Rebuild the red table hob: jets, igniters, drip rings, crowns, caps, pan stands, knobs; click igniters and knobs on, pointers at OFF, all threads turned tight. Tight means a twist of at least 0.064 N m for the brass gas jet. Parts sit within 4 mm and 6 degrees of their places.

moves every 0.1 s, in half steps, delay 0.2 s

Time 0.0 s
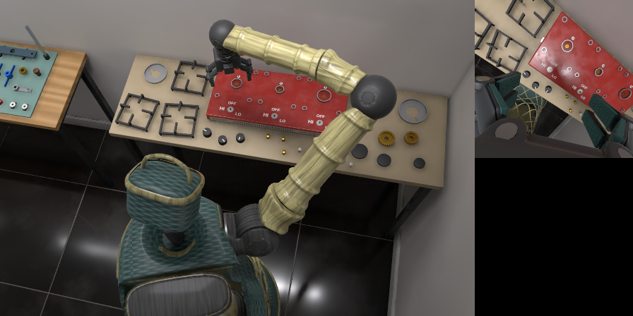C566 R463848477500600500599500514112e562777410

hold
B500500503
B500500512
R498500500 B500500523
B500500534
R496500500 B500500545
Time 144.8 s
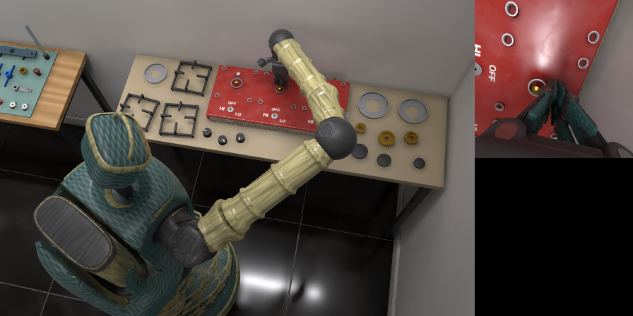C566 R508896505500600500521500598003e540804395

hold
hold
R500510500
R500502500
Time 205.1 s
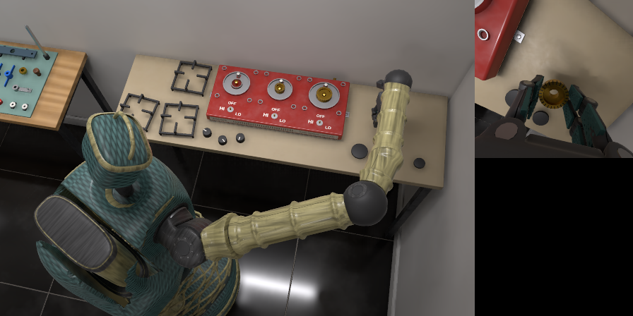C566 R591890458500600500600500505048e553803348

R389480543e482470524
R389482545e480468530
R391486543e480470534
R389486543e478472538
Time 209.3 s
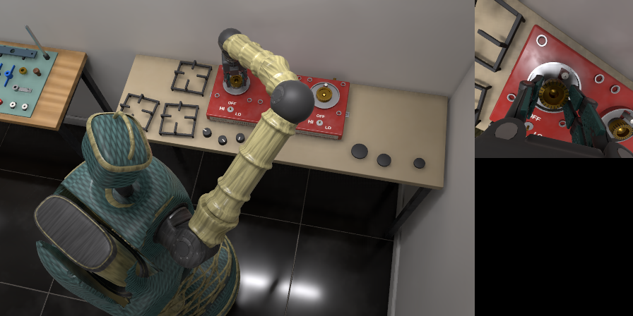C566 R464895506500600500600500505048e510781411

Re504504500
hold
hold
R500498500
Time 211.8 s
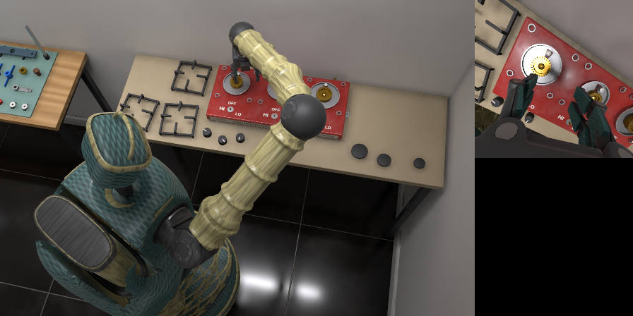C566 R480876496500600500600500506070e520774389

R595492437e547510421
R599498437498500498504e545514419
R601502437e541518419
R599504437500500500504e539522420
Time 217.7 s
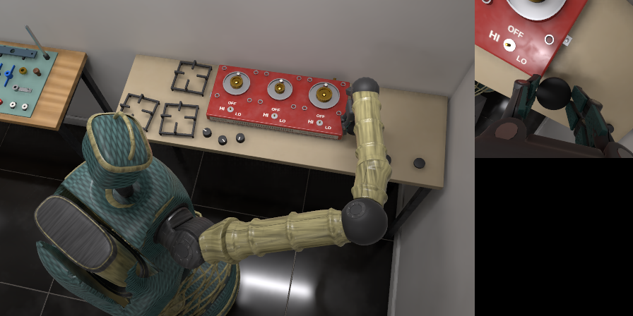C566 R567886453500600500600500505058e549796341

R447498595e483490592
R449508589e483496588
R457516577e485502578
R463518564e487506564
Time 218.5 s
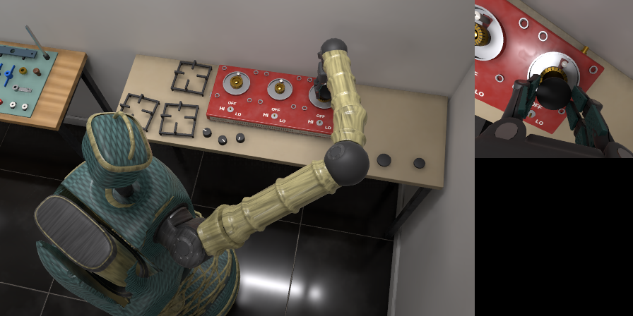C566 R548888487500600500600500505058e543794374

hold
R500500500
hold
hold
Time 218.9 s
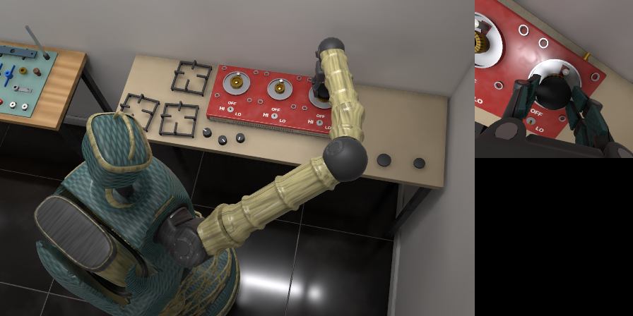C566 R547889488500600500600500505058e543794375

hold
R498508498
R500518498
R500520500
R500514500
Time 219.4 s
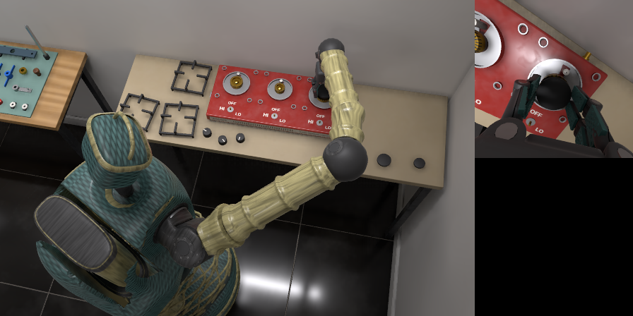C566 R547892488500600500600500505058e543795375

R498506500
hold
hold
R500500500500500500512
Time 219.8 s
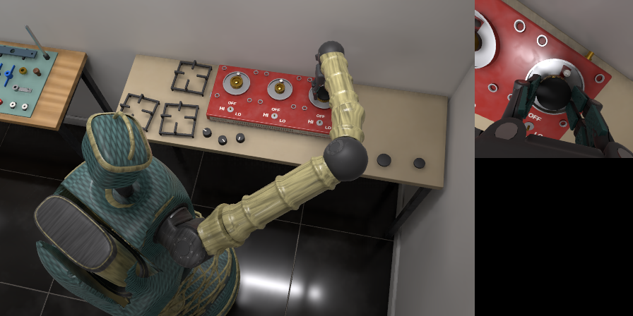C566 R547894488500600500600500505058e543796375

hold
hold
hold
hold
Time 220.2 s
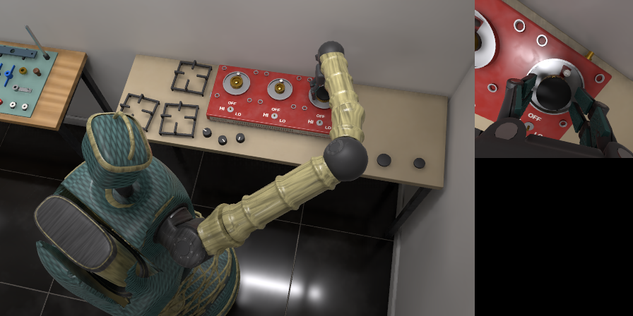C566 R547894488500600500600500505070e543796375

hold
R500492500
R500482498
R504470492e502494484
R510462486
R522458474
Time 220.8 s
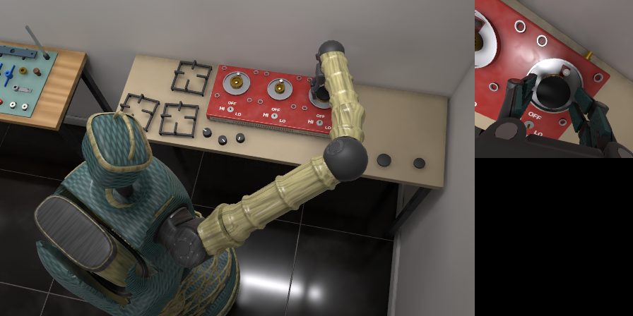C566 R547891488500600500600500505070e543795374

R533458460500500500503
R543464445e513494438
R555472431e517502428
R563484419e519508420
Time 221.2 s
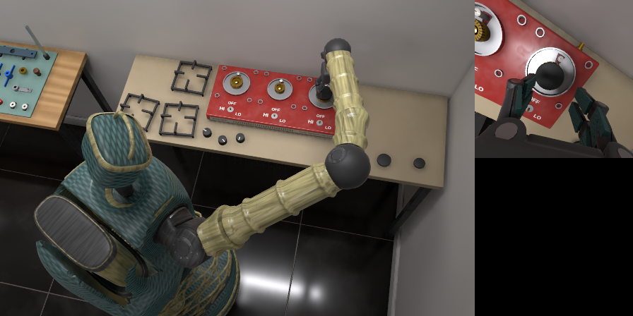C566 R553882481500600500600500505073e545792363

R567494415498500500504e519514418
R569502411e517518420
R571510411e515522420
R569518413e515526422
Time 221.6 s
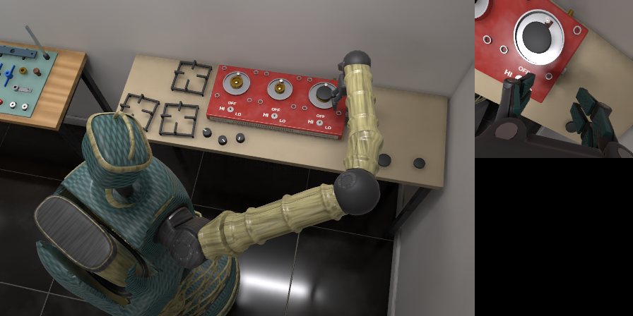C566 R568879462500600500600500505077e549795345

R569526415e515530426
R565534419e513532434
R561542423500500498503e511534440
R553548433e511534450
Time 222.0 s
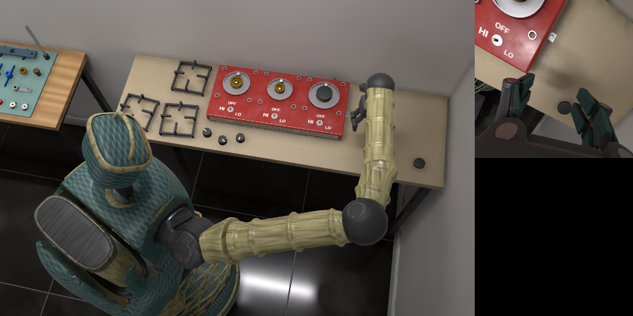C566 R583884443500600500600500505077e552802328

R543552443e510534462
R531552458498500500500e508528476
R522546470e508526486
R512532484e504514492
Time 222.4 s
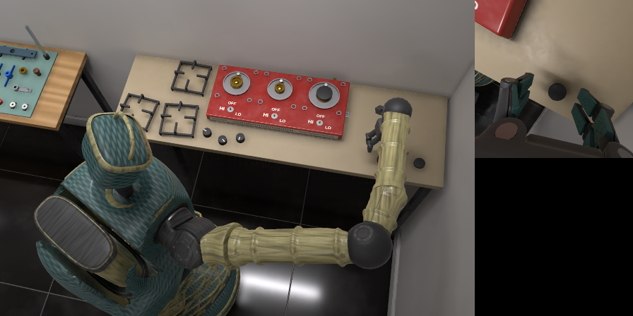C566 R595895429500600500600500505080e554809319

R506522490e502508496
R502512496
R500508500
hold
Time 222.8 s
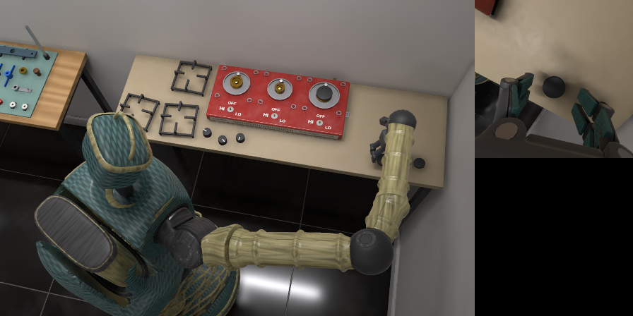C566 R598902425500600500600500505080e555812318

hold
hold
R498516500500500500484
R498532500500500500482
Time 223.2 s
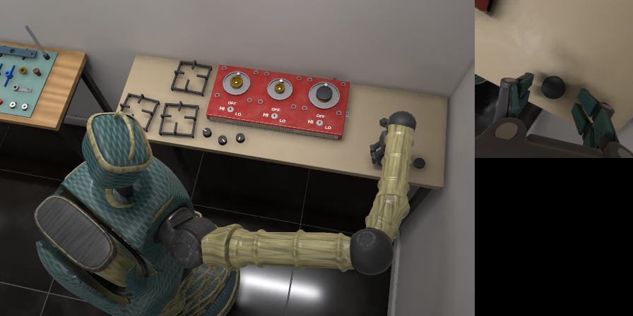C566 R598903425500600500600500505080e555812318

R498536500
R498528502
R498514500
R498504500
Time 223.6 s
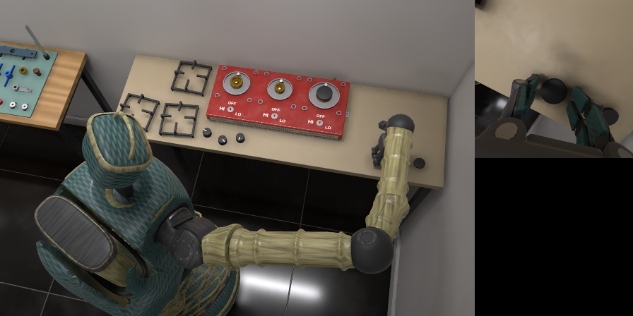C566 R598910425500600500600500505062e556814320

hold
R498498500500500500482
hold
hold
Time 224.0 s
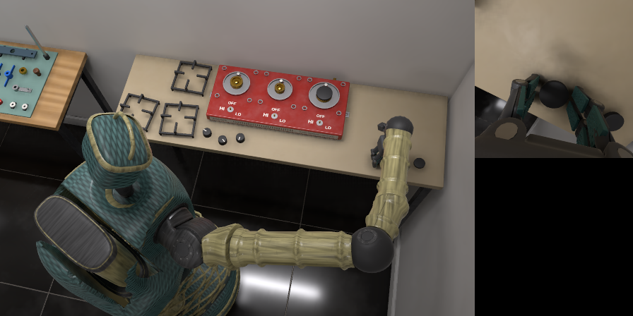C566 R597911425500600500600500505059e556814320

hold
hold
R500500502500500500495
hold
hold
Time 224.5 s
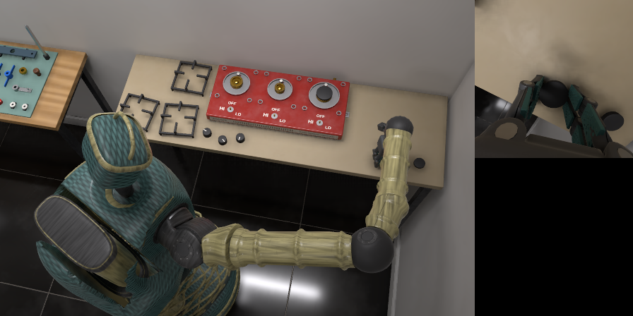C566 R597911425500600500600500505047e556814320

hold
R494490502
R488480506
R480470512e498494498
R470462518
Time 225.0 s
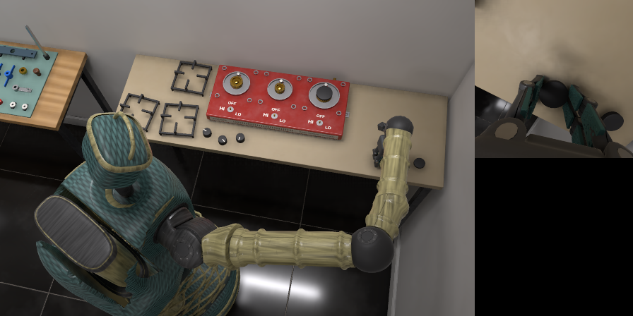C566 R597910425500600500600500505047e556813320

R458456527
R444450535
R427450543e488466522
R417452549e490468528
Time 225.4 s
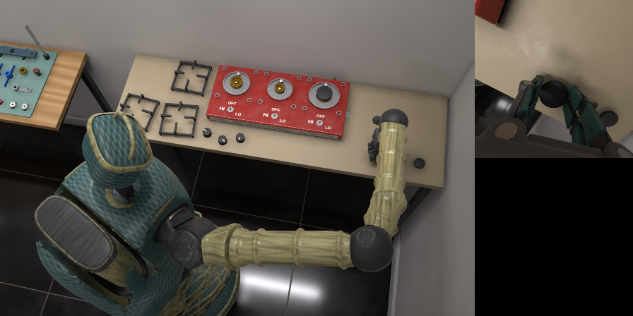C566 R589902430500600500600500505047e554808321

R411458555e488464536
R407466559e485462544
R403472561e485464550
R401474561e485464552
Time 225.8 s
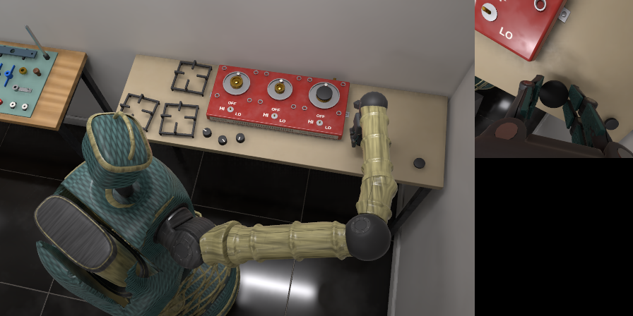C566 R571892441500600500600500505047e551800329

R401480559e483466558
R401482561e481468562
R399484563e479470566
R399486563e475470568
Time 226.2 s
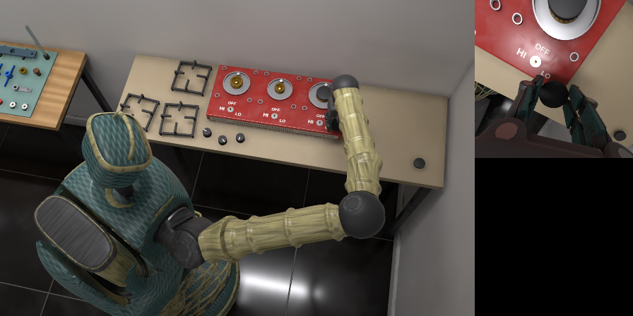C566 R549887454500600499600500505047e547792342

R399490561e473472572
R401492561e471474574
R401494561e469476576
R399496561e467478578
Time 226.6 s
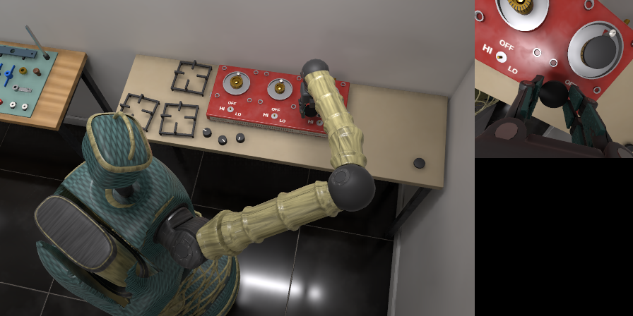C566 R527885468500600499600500505047e541785359

R399496563e463480580
R399498563e459484579
R399500561e457488579
R403502561e455490579
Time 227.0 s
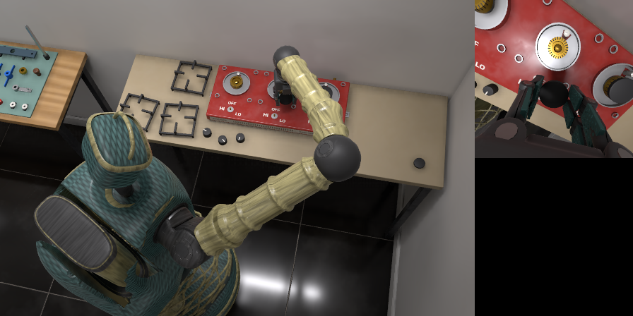C566 R505884482500600499600500505047e532781377

R405504561502500500500e453492577
R407508557e453496575
R415510551e455500569
R425512545e461504560
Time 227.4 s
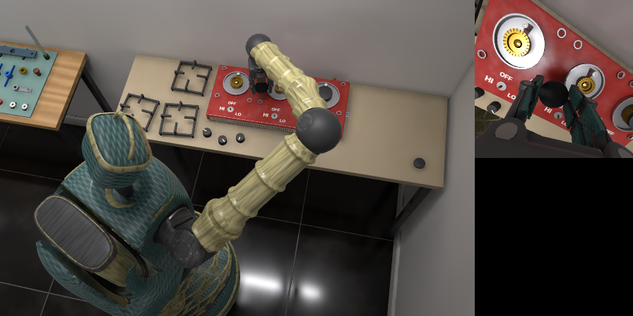C566 R483885495500600499600500505047e521779395

R442514537
R456512527
R470510518
R482506512
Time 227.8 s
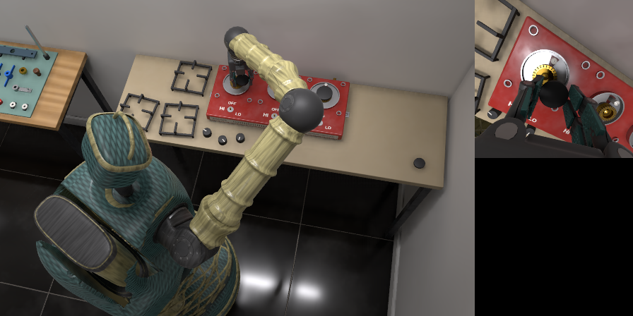C566 R468888504500600500600500505047e513780407

R490504506
hold
R498500500
hold
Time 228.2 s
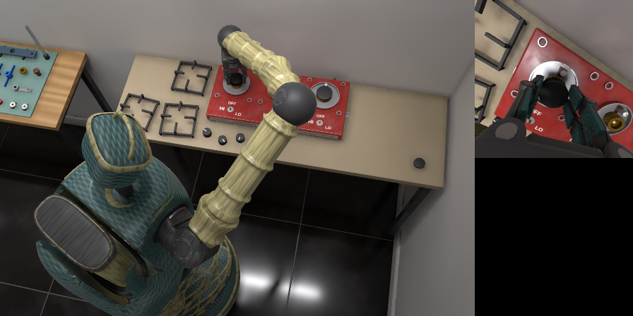C566 R464890506500600500600500505047e511780409

hold
R500500500
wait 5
R500500500
hold
hold
hold
R500508498
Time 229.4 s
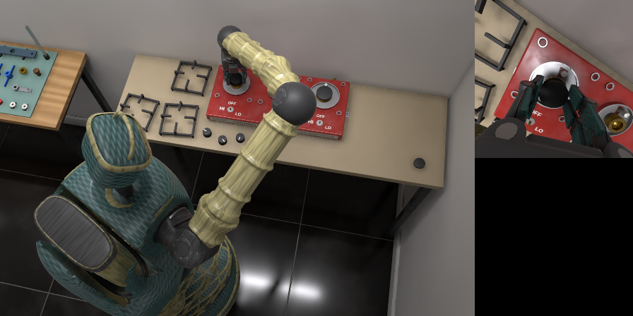C566 R464890506500600500600500505047e511780409

R500518498
R500520500
R500514500e506510504
R500506500
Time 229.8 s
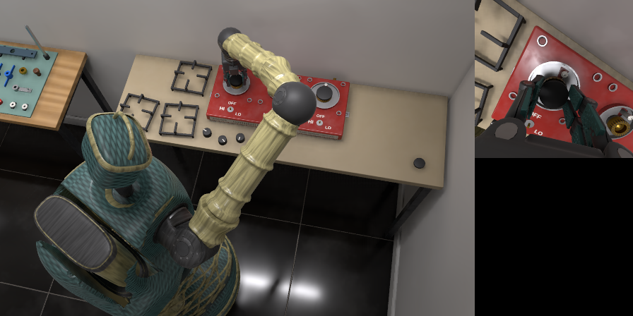C566 R464893506500600500600500505047e511781410

hold
hold
R500500500
hold
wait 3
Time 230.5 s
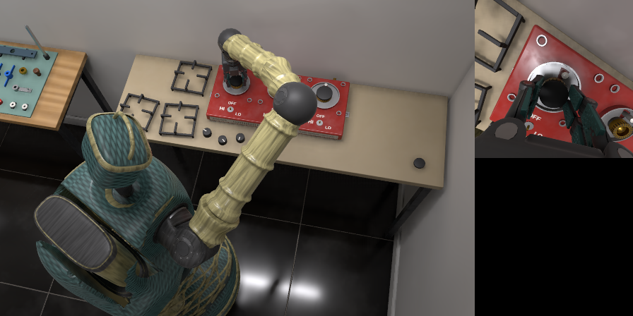C566 R464893506500600500600500505047e512782410

hold
hold
hold
R500500500500500500512
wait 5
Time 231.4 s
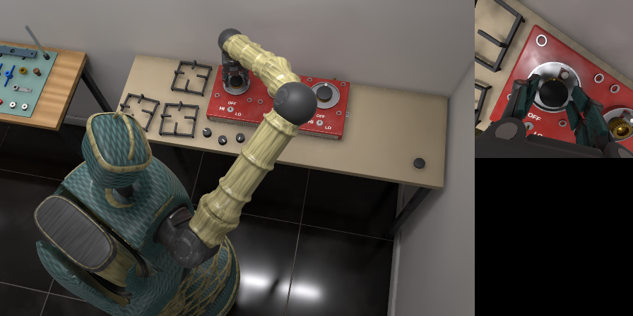C566 R464893506500600500600500505059e512782410

R500494500
R500486500
R504474498500502500500
R508464494
R516454490500504500500
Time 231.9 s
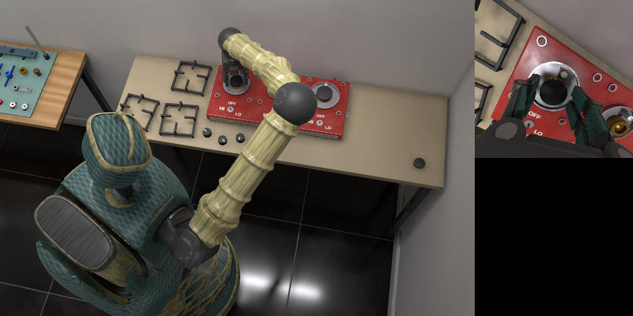C566 R465890506500600500600500504059e512780409

R528452486500508500500e514484462
R544452477500512500500e523484452
R560458469500516500503e527482442
R575464461500520500500e531484436
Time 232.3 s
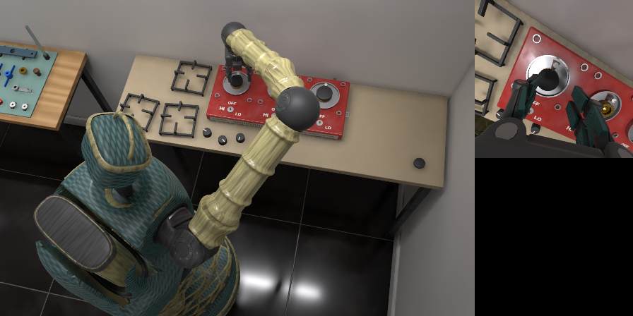C566 R471880502500600500600500499059e515776401

R587474455500522500500e533488430
R595482451498524500500e535492428
R599486447498526500500e535496428
R601492447500526500500e533500428
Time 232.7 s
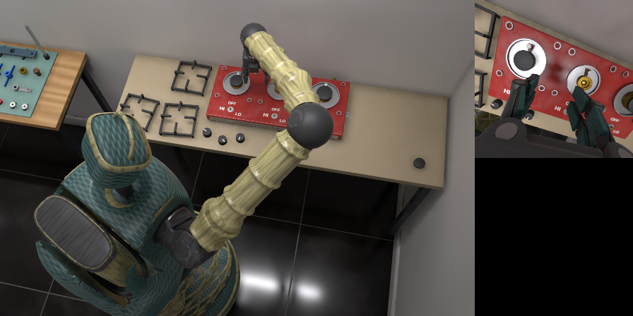C566 R490874493500600500598500482062e522774385

R603494447500526498500e531502430
R603496445498526498500e529504432
R603498445498528500503e527506434
R601500447500526500500e525508438
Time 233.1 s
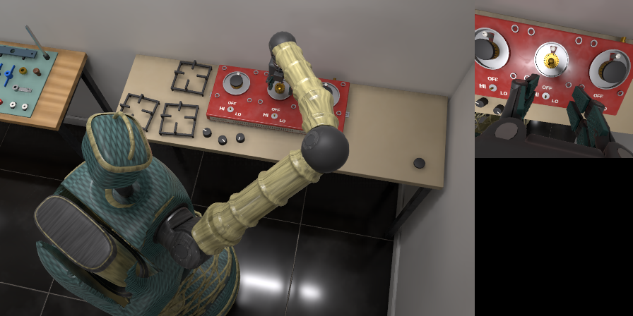C566 R513873481500600500593500462062e530774369

R601502447500526498500e523510442
R601502447498526498500e521512444
R603504447498526498500e519514446
R603506447500526498500e519516450
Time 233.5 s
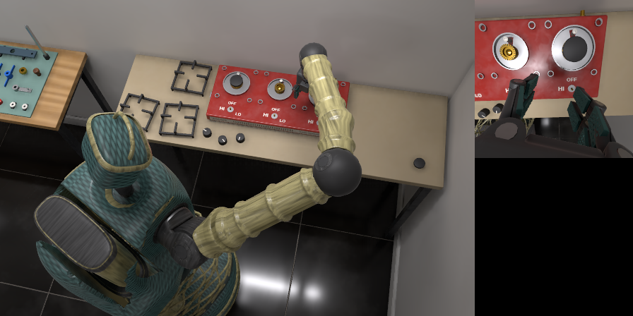C566 R535873469499600500583501444065e535777355

R603506447500528498500e519516452
R601508447498528498503e517518458
R599510449498526500500e516520462
R601512449500526500500e514520464
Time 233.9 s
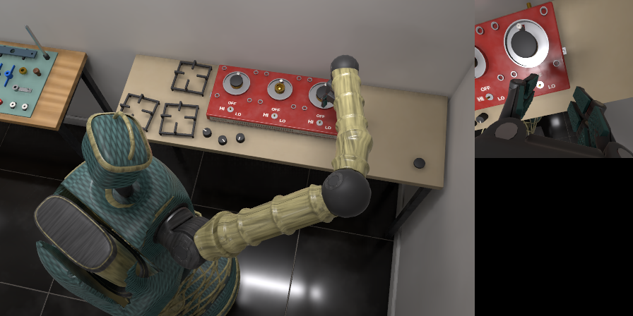C566 R558875457500600500570501428069e540781344

R601512447500526498500e514520468
R601516447498526498500e514522472
R599518449498526498500e516524478
R599522449500526498500e516526480
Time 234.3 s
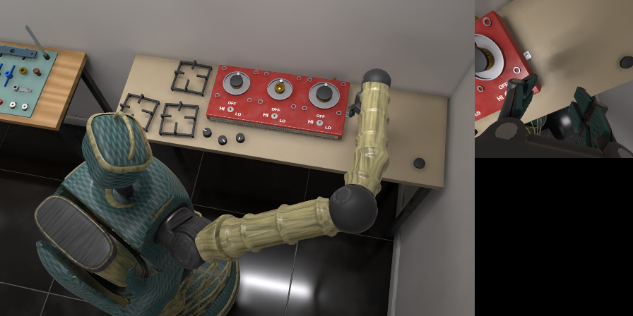C566 R581878445499600500554501416068e543786337

R597524449500526498500e516526484
R595530449498524498500e516528490
R593536451498524498500e518530496
R587540455500522498500e518532498
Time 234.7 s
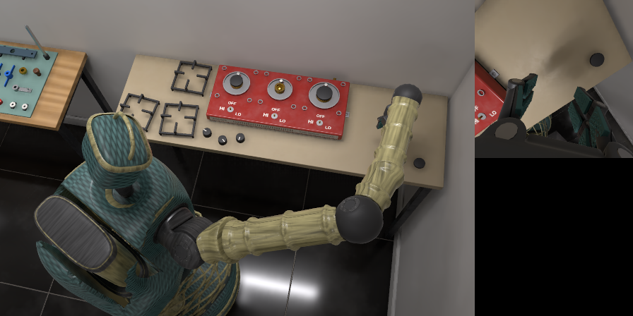C566 R603883434499600500536501407068e547793333

R579544459500520498500e518534502
R566546467500518498500e516532506
R554546475500514498500e516530508
R538540482500510498500e512524508
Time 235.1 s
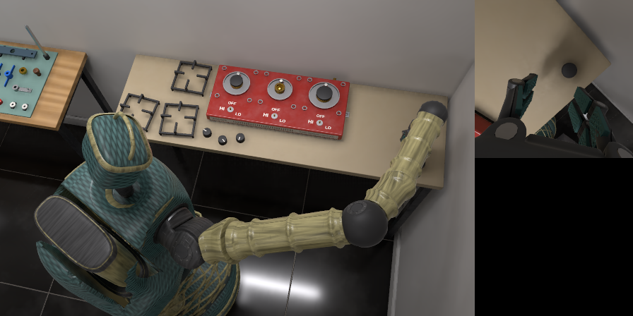C566 R621893424499600500521501402068e552801333

R526534486500508498500e510520506
R514524492e506512504
R508516496500502498500e504508502
R502508498
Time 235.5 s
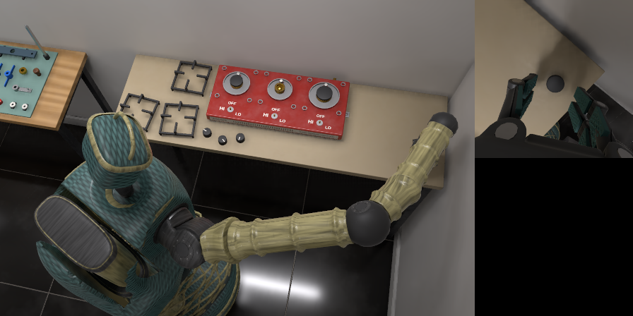C566 R628901421499600500515501401068e554805335

R500504500
hold
hold
hold
